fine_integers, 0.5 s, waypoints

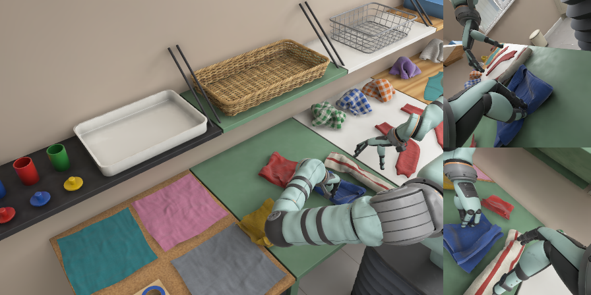R 394 -180 95, -3 21 -98, 98 17 0, 81, tips 13 -11 103, 18 89 104, 4 89 105. L 410 -21 15, 0 -8 -100, 0 100 -8, 0, tips 12 -32 105, 21 -40 105, 4 -41 105. Base. Camera -146 796 1028, 64 -42 -65, -58 -81 -4
39362,-17996,9481,-19129,-22805,-2055,8060,1255,-1059,10321,1792,8896,10428,362,8939,10539,41047,-2116,1458,-55,-31350,1265,0,1246,-3156,10514,2123,-4034,10496,419,-4117,10535,0,0,0

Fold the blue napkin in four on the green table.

39370,-17971,9484,-19130,-22805,-2049,8060,1268,-1017,10318,1784,8855,10448,368,8918,10529,41006,-1269,1705,-105,-30727,6314,0,1448,-5179,9777,1685,-3069,10096,411,-3422,10224,7,-2,-2
